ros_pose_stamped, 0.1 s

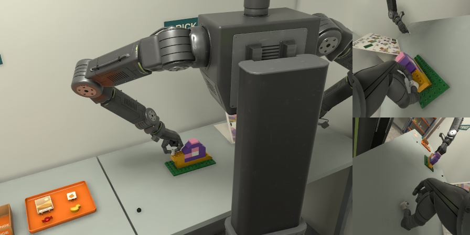R 301 -339 27, 0 0 -100, 2 100 0, 25, tips 13 14 91, 13 65 91, 5 37 62, -8 34 55, -18 33 50. L 346 169 71, 3 -3 -100, -17 98 -3, 5, tips 16 -25 90, 17 -49 91, 5 -38 53, -8 -36 47, -18 -35 43. Base. Camera -761 405 817, 86 -20 -46, -24 -97 -3
right_pose: {position: {x: 0.3008, y: -0.3395, z: 0.0267}, orientation: {x: -0.008, y: -1.000, z: -0.002, w: 0.001}}
right_gripper: {position: 0.0245}
right_thumb: {thumb_x: 0.0129, thumb_y: 0.0137, thumb_z: 0.0908}
right_index: {index_x: 0.0132, index_y: 0.0650, index_z: 0.0914}
right_middle: {middle_x: 0.0053, middle_y: 0.0365, middle_z: 0.0624}
right_ring: {ring_x: -0.0081, ring_y: 0.0342, ring_z: 0.0555}
right_little: {little_x: -0.0182, little_y: 0.0331, little_z: 0.0500}
left_pose: {position: {x: 0.3460, y: 0.1694, z: 0.0710}, orientation: {x: -0.086, y: 0.996, z: -0.014, w: 0.013}}
left_gripper: {position: 0.0052}
left_thumb: {thumb_x: 0.0159, thumb_y: -0.0253, thumb_z: 0.0903}
left_index: {index_x: 0.0170, index_y: -0.0487, index_z: 0.0914}
left_middle: {middle_x: 0.0053, middle_y: -0.0376, middle_z: 0.0529}
left_ring: {ring_x: -0.0082, ring_y: -0.0356, ring_z: 0.0474}
left_little: {little_x: -0.0185, little_y: -0.0352, little_z: 0.0430}
base: {forward: 0.0000, left: 0.0000, turn_left: 0.000}

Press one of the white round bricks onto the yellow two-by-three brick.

right_pose: {position: {x: 0.3009, y: -0.3390, z: 0.0264}, orientation: {x: -0.008, y: -1.000, z: -0.002, w: 0.001}}
right_gripper: {position: 0.0246}
right_thumb: {thumb_x: 0.0129, thumb_y: 0.0137, thumb_z: 0.0907}
right_index: {index_x: 0.0129, index_y: 0.0649, index_z: 0.0914}
right_middle: {middle_x: 0.0053, middle_y: 0.0366, middle_z: 0.0629}
right_ring: {ring_x: -0.0081, ring_y: 0.0342, ring_z: 0.0556}
right_little: {little_x: -0.0183, little_y: 0.0333, little_z: 0.0496}
left_pose: {position: {x: 0.3460, y: 0.1691, z: 0.0705}, orientation: {x: -0.086, y: 0.996, z: -0.014, w: 0.012}}
left_gripper: {position: 0.0000}
left_thumb: {thumb_x: 0.0168, thumb_y: -0.0335, thumb_z: 0.0873}
left_index: {index_x: 0.0174, index_y: -0.0398, index_z: 0.0861}
left_middle: {middle_x: 0.0053, middle_y: -0.0371, middle_z: 0.0536}
left_ring: {ring_x: -0.0083, ring_y: -0.0353, ring_z: 0.0472}
left_little: {little_x: -0.0182, little_y: -0.0353, little_z: 0.0431}
base: {forward: 0.0001, left: 0.0001, turn_left: 0.000}
